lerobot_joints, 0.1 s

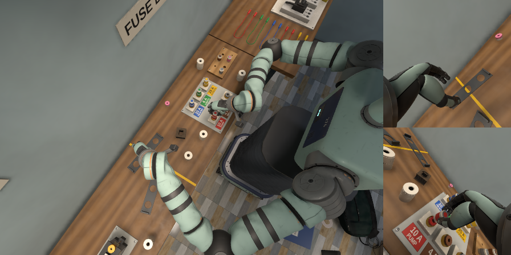R joints 71 18 -68 109 71 -121 125, 422 72 93, 0 0 -100, 99 16 0, 14, tips 13 26 104, 17 53 105, 3 52 105. L joints 43 69 -25 95 85 -78 44, 570 375 149, 0 0 -100, -99 10 0, 45, tips 12 -11 104, 18 -69 105, 3 -68 105. Torso joints 250. Base. Camera 370 397 860, 14 -27 -95, -86 -51 2
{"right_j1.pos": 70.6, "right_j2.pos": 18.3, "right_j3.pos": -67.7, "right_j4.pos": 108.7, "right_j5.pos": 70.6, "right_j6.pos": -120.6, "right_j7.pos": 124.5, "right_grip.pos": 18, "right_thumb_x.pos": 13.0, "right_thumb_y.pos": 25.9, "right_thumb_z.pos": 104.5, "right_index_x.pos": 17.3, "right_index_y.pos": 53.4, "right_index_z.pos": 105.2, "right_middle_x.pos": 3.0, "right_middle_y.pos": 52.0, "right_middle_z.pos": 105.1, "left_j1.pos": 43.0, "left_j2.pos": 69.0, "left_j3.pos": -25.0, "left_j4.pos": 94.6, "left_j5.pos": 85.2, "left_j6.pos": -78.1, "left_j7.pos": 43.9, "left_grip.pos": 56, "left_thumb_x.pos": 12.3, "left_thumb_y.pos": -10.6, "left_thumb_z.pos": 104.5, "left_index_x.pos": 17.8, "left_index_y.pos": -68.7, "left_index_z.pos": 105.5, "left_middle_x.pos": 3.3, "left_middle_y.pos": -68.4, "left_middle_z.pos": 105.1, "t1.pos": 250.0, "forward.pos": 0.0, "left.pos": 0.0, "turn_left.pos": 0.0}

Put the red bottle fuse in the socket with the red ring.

{"right_j1.pos": 70.3, "right_j2.pos": 18.6, "right_j3.pos": -67.7, "right_j4.pos": 109.1, "right_j5.pos": 70.2, "right_j6.pos": -120.2, "right_j7.pos": 124.4, "right_grip.pos": 0, "right_thumb_x.pos": 14.0, "right_thumb_y.pos": 41.1, "right_thumb_z.pos": 99.6, "right_index_x.pos": 17.0, "right_index_y.pos": 44.0, "right_index_z.pos": 102.1, "right_middle_x.pos": 3.5, "right_middle_y.pos": 46.3, "right_middle_z.pos": 102.6, "left_j1.pos": 43.0, "left_j2.pos": 69.0, "left_j3.pos": -25.0, "left_j4.pos": 94.6, "left_j5.pos": 85.2, "left_j6.pos": -78.1, "left_j7.pos": 43.9, "left_grip.pos": 57, "left_thumb_x.pos": 12.4, "left_thumb_y.pos": -10.3, "left_thumb_z.pos": 104.5, "left_index_x.pos": 17.8, "left_index_y.pos": -68.9, "left_index_z.pos": 105.5, "left_middle_x.pos": 3.4, "left_middle_y.pos": -69.2, "left_middle_z.pos": 104.9, "t1.pos": 250.0, "forward.pos": 0.0, "left.pos": -0.1, "turn_left.pos": 0.0}
